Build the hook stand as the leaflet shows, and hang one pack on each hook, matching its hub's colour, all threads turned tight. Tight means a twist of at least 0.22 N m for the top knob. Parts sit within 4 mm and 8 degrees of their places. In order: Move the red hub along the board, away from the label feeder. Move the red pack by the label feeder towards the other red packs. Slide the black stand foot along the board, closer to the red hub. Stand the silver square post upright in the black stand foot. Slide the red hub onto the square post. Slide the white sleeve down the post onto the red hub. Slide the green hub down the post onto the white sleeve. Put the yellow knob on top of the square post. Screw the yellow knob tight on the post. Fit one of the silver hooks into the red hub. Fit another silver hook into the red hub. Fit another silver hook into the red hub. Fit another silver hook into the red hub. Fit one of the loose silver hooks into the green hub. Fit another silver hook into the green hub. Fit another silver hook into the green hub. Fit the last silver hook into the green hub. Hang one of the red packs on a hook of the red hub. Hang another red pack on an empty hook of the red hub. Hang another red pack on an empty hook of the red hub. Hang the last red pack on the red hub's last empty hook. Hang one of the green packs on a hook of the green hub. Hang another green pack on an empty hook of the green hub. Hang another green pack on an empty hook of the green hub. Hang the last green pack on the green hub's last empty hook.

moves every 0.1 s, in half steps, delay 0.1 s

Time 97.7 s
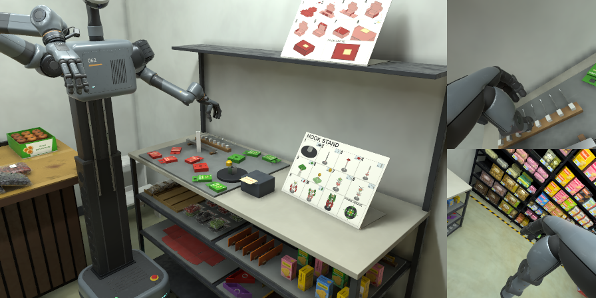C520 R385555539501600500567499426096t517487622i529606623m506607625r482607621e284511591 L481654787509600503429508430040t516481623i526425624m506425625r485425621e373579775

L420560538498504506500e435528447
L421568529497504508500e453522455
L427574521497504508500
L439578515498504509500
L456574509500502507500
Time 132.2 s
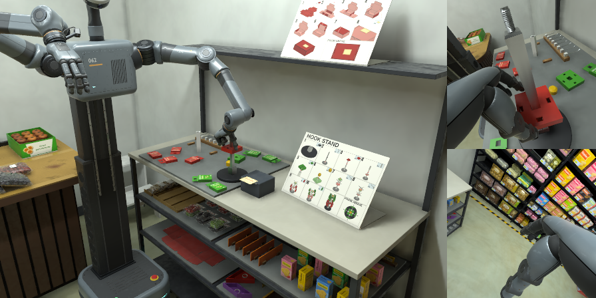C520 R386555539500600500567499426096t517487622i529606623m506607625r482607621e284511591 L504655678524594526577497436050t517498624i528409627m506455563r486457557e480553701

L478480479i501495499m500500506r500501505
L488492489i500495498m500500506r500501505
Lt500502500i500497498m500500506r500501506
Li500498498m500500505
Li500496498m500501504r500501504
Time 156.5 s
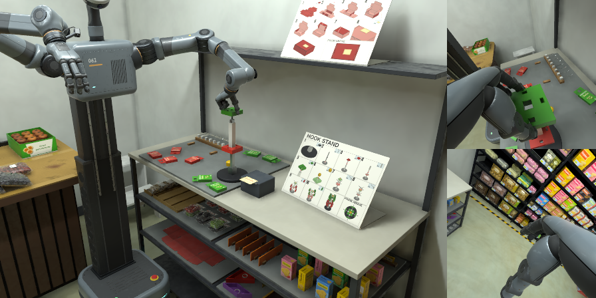C520 R386555539500600499567499426096t517487622i529606623m506607625r482607621e284511591 L509614682525593526578497437048t516497624i527410628m506455563r486457556e479536720

L498526499t505473498i499514500
L500524500
L499520502
L499516502
L499512502
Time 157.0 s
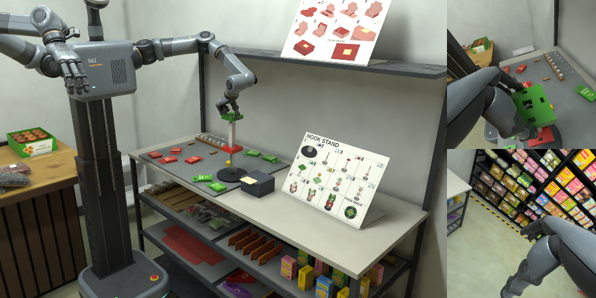C520 R386555538500600500567499426096t517487622i529606623m506607625r482607621e284511591 L509620682525593526577497437048t517497624i527410628m506455563r486457556e480539719

L500506500
hold
hold
hold
L500508500t503479500i499511501
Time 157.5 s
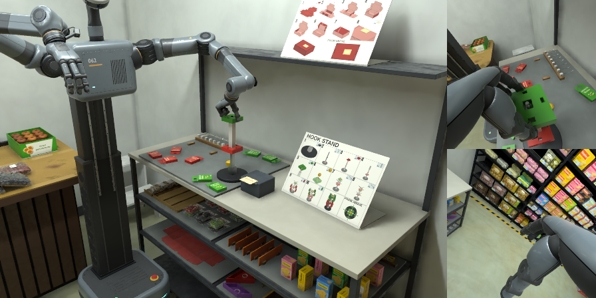C520 R386555538500600500567499426096t517487622i529606623m506607625r482607621e284511591 L509622682525593526577497437048t517497624i527410628m506455563r486457556e480539718

L500516500t501493501i500503501
Lt500501500i500499500
L500504500
hold
L496498499
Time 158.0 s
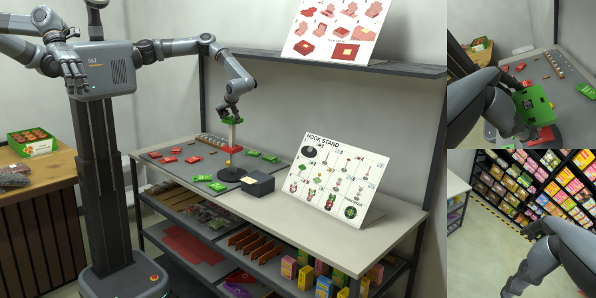C520 R386555538500600500567499426096t517487622i529606623m506607625r482607621e284511591 L509624682525593526577497437051t516499624i528409628m506455563r486457556e480540717

L490486493
L482474484t500498500
L472466474e499480492
L465466467t500501500i500499500m500500502r500501502e500482487
L467472471t500506500i500496499m500501505r500501505
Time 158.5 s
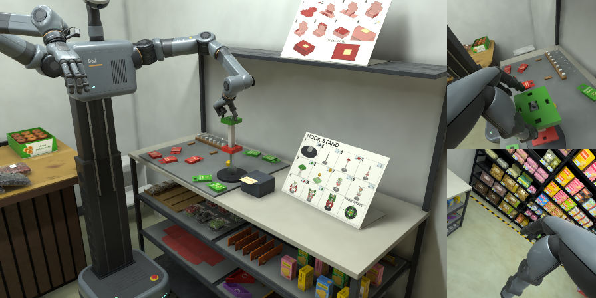C520 R386555539500600500567499426096t517487622i529606623m506607625r482607621e284511591 L505620679525593526577497437049t517498624i528409628m506455563r486457556e480538717

L476480479t500507500i500495498m500500506r500502508
L488488489i500495498m500500506
Li500495498m500500506r500501505
Li501494498r500500503
Li501494498m500501503
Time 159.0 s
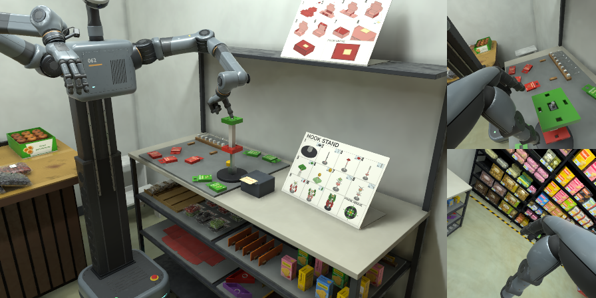C520 R386555538500600500567499426096t517487622i529606623m506607625r482607621e284511591 L500615674525593526577497437057t516505624i528408627m506456572r487460565e480536716

Li501493498
Lt500501500i501493498m500500505
Lt500503500i501492498m500498521
Lt501506499i501490497m500477542
Lt501507498i501490497m500445544r500500501
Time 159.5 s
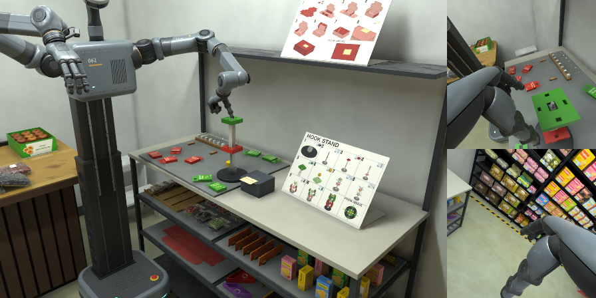C520 R386555538501600500567499426096t517487622i529606623m506607625r482607621e284511591 L500615674525593526577497437061t516507624i528402626m506456587r487460566e480536716

Lm500446529
Lt500503499m500458509
Lm500481500
hold
hold
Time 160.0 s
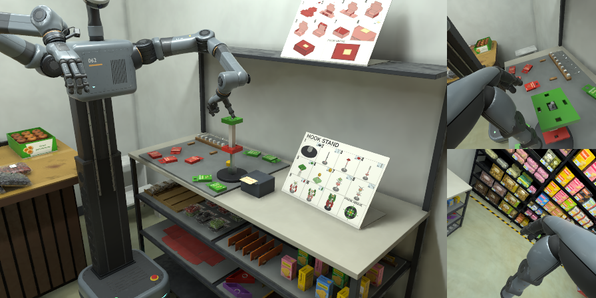C520 R386555539500600500567499426096t517487622i529606623m506607625r482607621e284511591 L500615674525593526577497437096t517513622i529394623m506395625r487460567e480536716

hold
L478514506502500497500t500498501i500503501m500503500
L452530511500500493500t500492502i499508501m500508500
L425538517498494486500t500489502i499511501m500512500
L407542518495486484500t500486501i499512500m500512500
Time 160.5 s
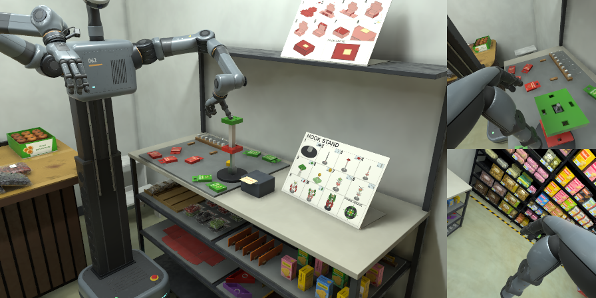C520 R386555538500600500567499426096t517487622i529606623m506607625r482607621e284511591 L493619675529592526578494437094t517509623i528400625m506399625r487460567e479537718

L397546518493480482500t500490500i499511500m500512500
L397546518490474480500i499511500m500512500
L400548518490468480500i500505500m500505500
L402552517492466481500t500498498i500504500m500504500
L406558520490462483500t499500500i500501500m500501500
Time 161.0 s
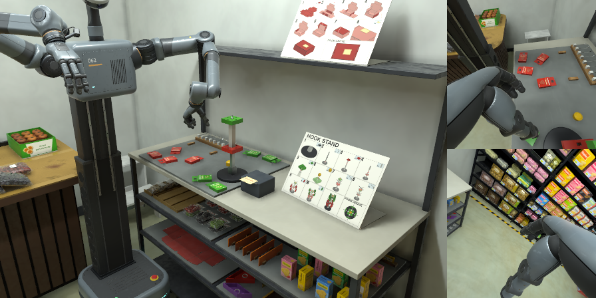C520 R385555539500600500567499426096t517487622i529606623m506607625r482607621e284511591 L466632680540587528587474457066t517497624i527415625m506414625r487460567e479540723

L412564522488456483500t500493501i500505500m500506500r500500499e501518506
L425572524486446485500t500498500i500501500m500501500r500501500
L440580527487436488500t500497500r500501500
L469582532487432490500t500499499r500500501
L499578532486428492500t500497500i500502500m500502500r500499500
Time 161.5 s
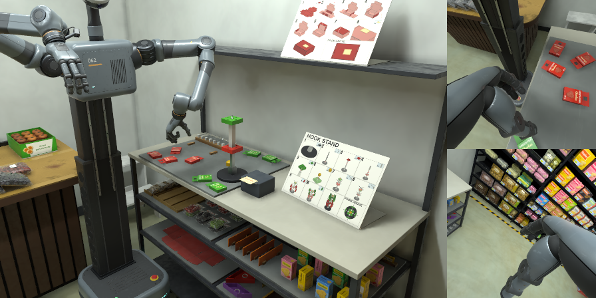C520 R385555538501600500567499426096t517487622i529606623m506607625r482607621e284511591 L446651687537585538591459505059t517492624i527417625m506417625r487460567e478547727

L529572531485428494500t500488500i500506500m500506499r500500498
L551566533484428495500t500498500i500501500m500501500r500500499
L567558535485428494500t500501500i500498500m500498500
L578552536486426492500r500500501
L587544537486426492500
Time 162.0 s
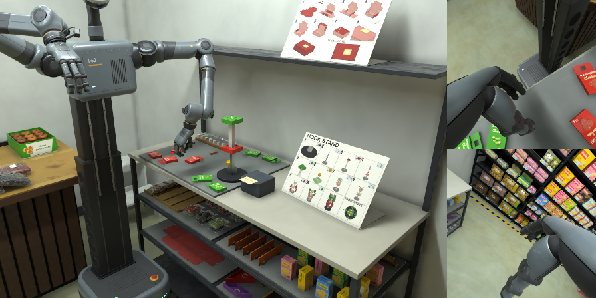C520 R386555539501600500567499426096t517487622i529606623m506607625r482607621e284511591 L455669695513589544564458565054t517488624i527418625m506418624r487460566e473548741

L591536538486428492500i500499500m500499500
L593530539487428490500
L596526539488428489500
L595522540488428489500
L589518541487428488500
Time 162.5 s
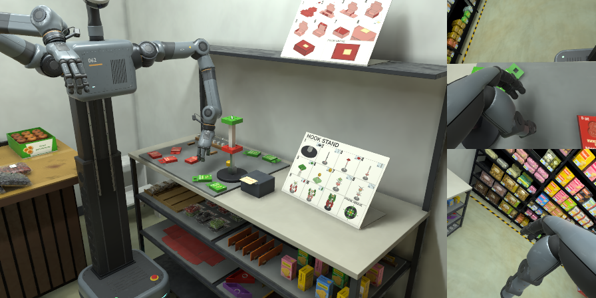C520 R386555539501600500567499426096t517487622i529606623m506607625r482607621e284511591 L478678705492593535505465593057t517490624i527417625m506417624r487460567e467550751

L582514541488432486500
L577512540491436486500
L571510535490438487500
L568508533490438487500
L562508534491440486500
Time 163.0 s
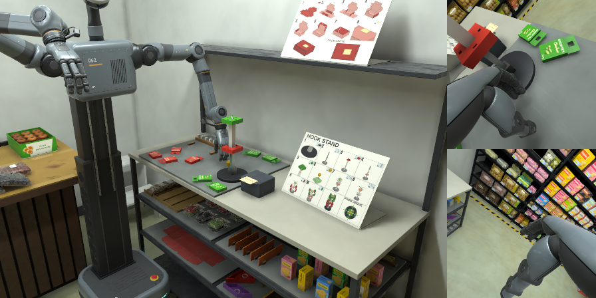C520 R386555539501600500567499426096t517487622i529606623m506607625r482607621e284511591 L497682715485597518446476581057t517490624i527417625m506417624r487460567e458557762

L553508527491446486500
L539508521494460488500
L520504513
L508500503500496497500
hold
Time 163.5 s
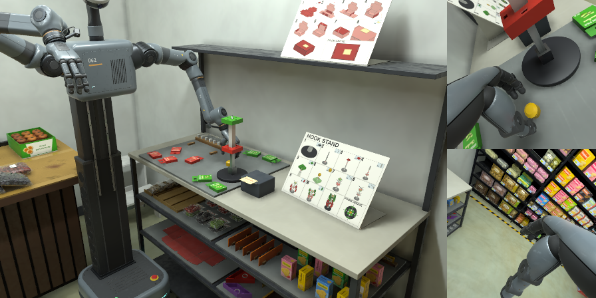C520 R386555539501600500567499426096t517487622i529606623m506607625r482607621e284511591 L507684720488599508420486559057t517490624i527417625m506417624r487460567e450565768

hold
hold
L500514500500512500500t500498500i500502500m500502500
L500528500500522500500t500495500i500505500m500505500
L501536498500522500500
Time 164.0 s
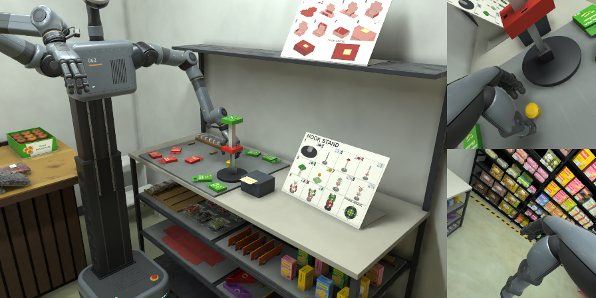C520 R385555539501600500567499426096t517487622i529606623m506607625r482607621e284511591 L507686720489599509424486563055t517489624i527418625m506417624r487460567e451568767

L503540500500516500500t500496500i500505500m500505500
L503536500500508500500t500496500i500505500m500505500
L500528500t500496500i500505500m500505500
L498516499t500496500i499505500m500505500
L498504499t500496500i499505500m500505500
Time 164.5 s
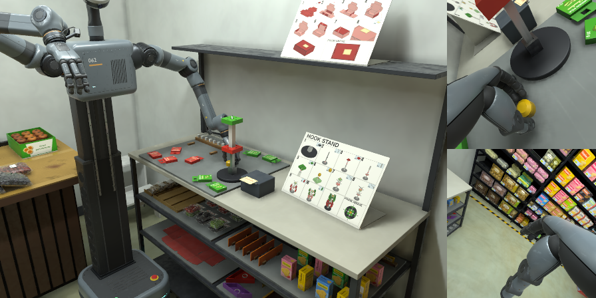C520 R386555539500600500567499426096t517487622i529606623m506607625r482607621e284511591 L507695720490599510430485570041t517483624i526426625m506425624r487460567e451575764

Lt500495500i500505500m500505500
Lt500495500i499506500m500505500
Lt500495500i499506500m500505500
Lt500495500i499506500m500505500
Lt500499500i500501500m500505500
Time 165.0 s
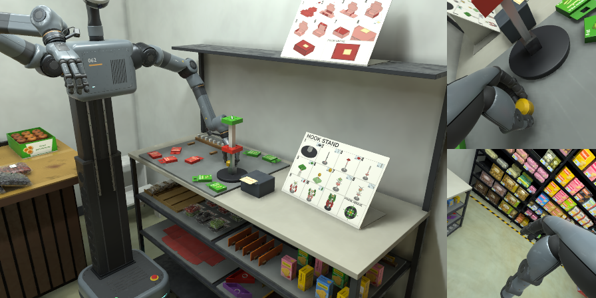C520 R386555539500600500567499426096t517487622i529606623m506607625r482607621e284511591 L507695719490599510430486570029t517478624i525433625m506433625r487460567e451575764

Lt501487497i500506498m500504498r500500499
L500498500t502474492i499511496m500509496r500500497
L500484500t503465487i499516494m500513493
L500468500i499516495m500514494r500500497
L500458500i499518494m500516493r500500497
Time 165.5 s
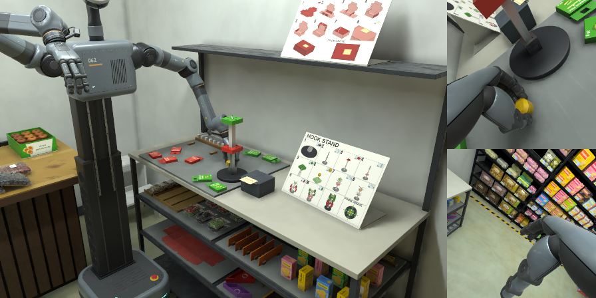C520 R386555539500600500567499426096t517487622i529606623m506607625r482607621e284511591 L507692719490599510430486570024t516474623i525434625m506433624r487460564e451572765

L502454501500498500500t505469489m500517493r500500497
L522444501502484501500r500500497
L544434501505468504500
L564428498505460506500r500500497
L577426497505456506500
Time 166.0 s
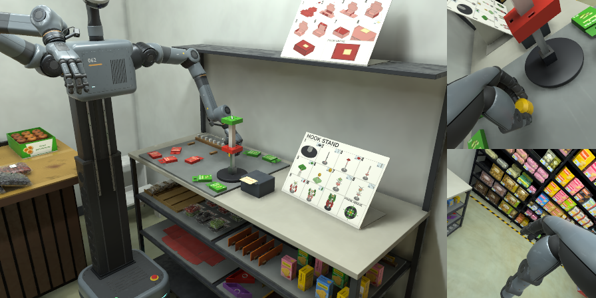C520 R385555539501600499567499426096t517487622i529606623m506607625r482607621e284511591 L514677720487599510420483558024t516474623i525434625m506433624r487460560e458555762

L583424499505454504500e534434461
L580424500506452502500r500499499
L571426498503450502500
L570422493501448498500
L567420487501442496500t505469488r500499499
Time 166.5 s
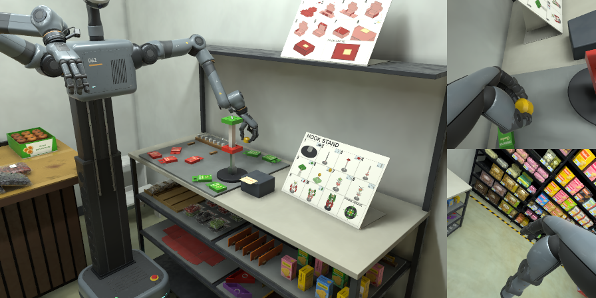C520 R386555538500600500567499426096t517487622i529606623m506607625r482607621e284511591 L535657719481598505403480516024t516474623i525434625m506433624r487459558e464543755

L558418479502438491500
L540418473502434487500
L519420467503432482500
L491420461505432484500
L464420458507434488500
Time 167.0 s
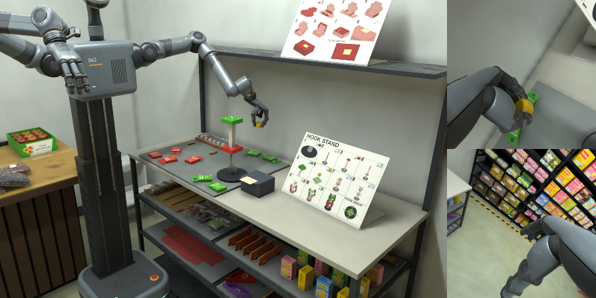C520 R386555539500600500567499426096t517487622i529606623m506607625r482607621e284511591 L546635712492600497410491457024t517474623i525434625m506433624r487458557e465539753

L442426457505438494500
L431432456501444498500
L422440457498450503500
L418448459494454508500
L418458459491456508500
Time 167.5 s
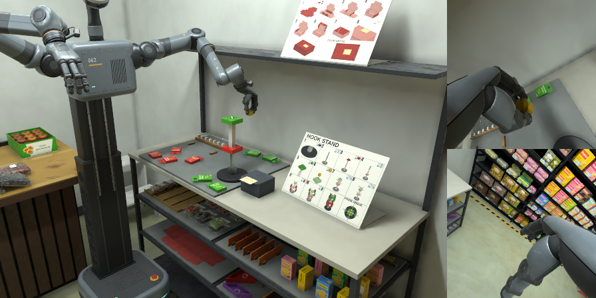C520 R386555538500600500567499426096t517487622i529606623m506607625r482607621e284511591 L529616701498600495444495417024t517474623i525434625m506433624r487458557e465535751

L421468459488460509500
L440484463492468507500
L464496471496478505500
L485504484498490503500
hold
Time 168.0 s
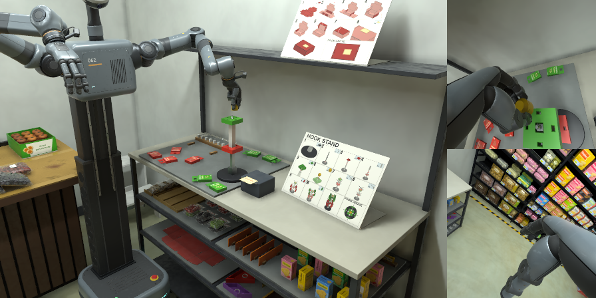C520 R385555539501600500567499426096t517487622i529606623m506607625r482607621e284511591 L514610691497599487471487405024t517474623i525434625m506433624r487458557e466535750

L500502500499500502500
L499500502499500502500
hold
L497500498
L495506484504498498500
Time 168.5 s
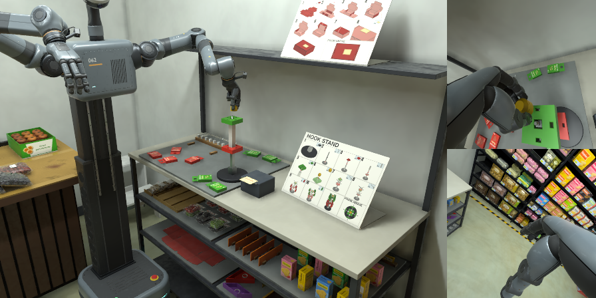C520 R386555539501600500567499426096t517487622i529606623m506607625r482607621e284511591 L513611691496599486472486405024t517474623i525434625m506433624r487458557e466535750

L490510470508494499500
L489512467508494499500t506469489r500499500
L493512470507496498500
L495508484
L496506495503498500500
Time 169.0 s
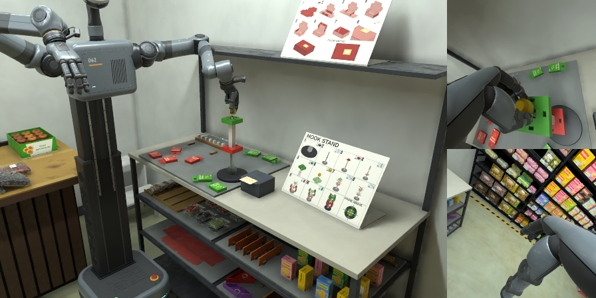C520 R386555538500600500567499426096t517487622i529606623m506607625r482607621e284511591 L511613684498600492475492403024t518474623i525434625m506434624r486457557e471545744

L497506500
L499508502
L499510502
L500512500
L501512498
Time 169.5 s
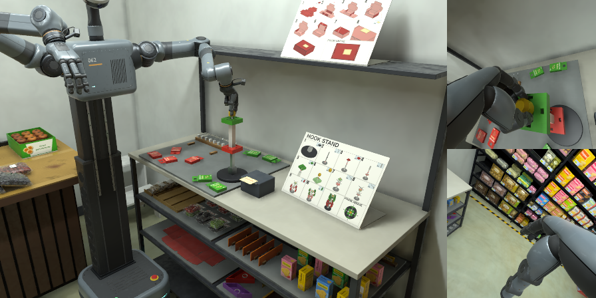C520 R386555539500600500567499426096t517487622i529606623m506607625r482607621e284511591 L511616684498600493476493403024t519474623i525434625m506434624r486457557e472546744

L500512500t503469488
hold
hold
hold
hold
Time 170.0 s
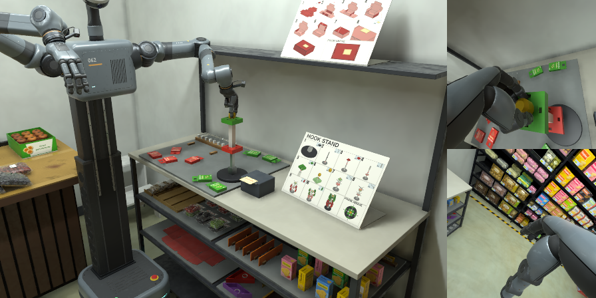C520 R385555539501600500567499426096t517487622i529606623m506607625r482607621e284511591 L511617684499600493476493403024t518474623i525434625m506434624r486457557e472547743

L501502498500522500500
L501502498500546500500
L500502500498572499500t502469489
L498502499498590499500
L498502499500600500500
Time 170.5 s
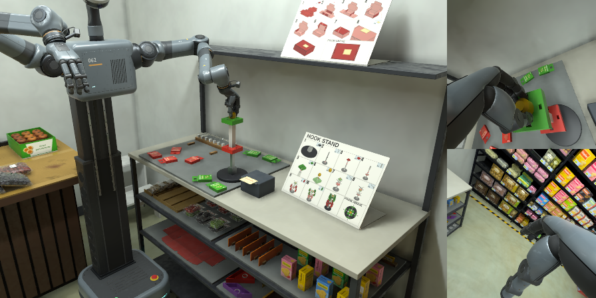C520 R386555538500600500567499426096t517487622i529606623m506607625r482607621e284511591 L511617684496600494441493420024t518474623i525434625m506434624r486457557e468539749

L498502499500602500500
L498502499498602499500
L497502498498602499500
L497502498500602500500e453438513
L498502499500600500500
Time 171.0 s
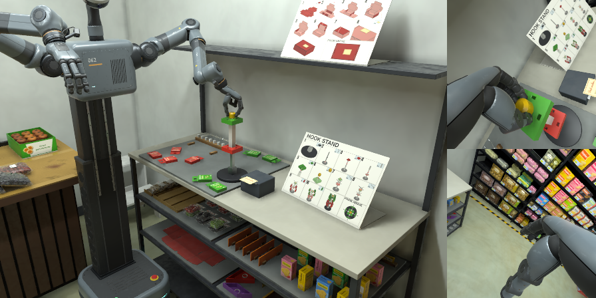C520 R385555539501600500567499426096t517487622i529606623m506607625r482607621e284511591 L511617684493600500400493500024t517474623i525434625m506434624r486457557e455520755

L499502502497590500500
L500502503497574500500
L500502500498544499500
hold
hold
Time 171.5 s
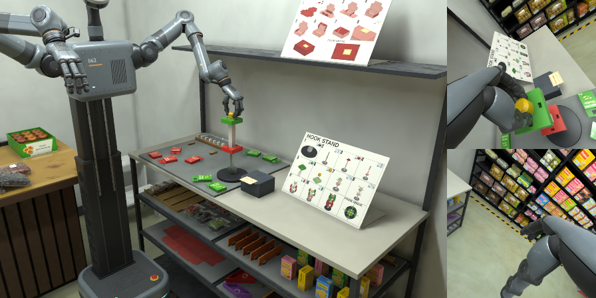C520 R386555539501600499567499426096t517487622i529606623m506607625r482607621e284511591 L510617684494600504419493559024t517474623i525434625m506434624r486457557e451515755

hold
Lt501484496i499509498m500508497
Lt501500500i500501500m500501500
Lt500501500i500499500m500499500
L502502501t500501500i500498500m500498500
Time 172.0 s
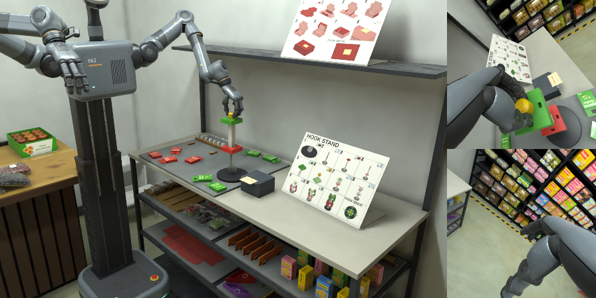C520 R385555539501600500567499426096t517487622i529606623m506607625r482607621e284511591 L510617684494600504419493559027t518477624i525433625m506433625r486457557e451515755

Lt500501500i500498500m500498500
Lt500502500i500497500m500497500
Lt500505500i501494500m500493500r500501504
Lt499504500r500502506
L500498500t499502500m500497500r500502507
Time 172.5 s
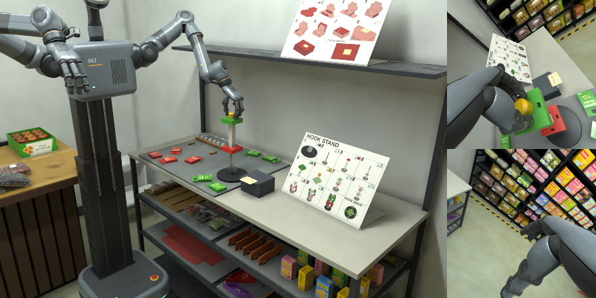C520 R386555539500600500567499426096t517487622i529606623m506607625r482607621e284511591 L510618684494600504419493559038t517481624i526427625m506426625r487458560e451515755

Lr500501505
Lr500501504
hold
L500498500502490501500r500500502
L502498501502470501500
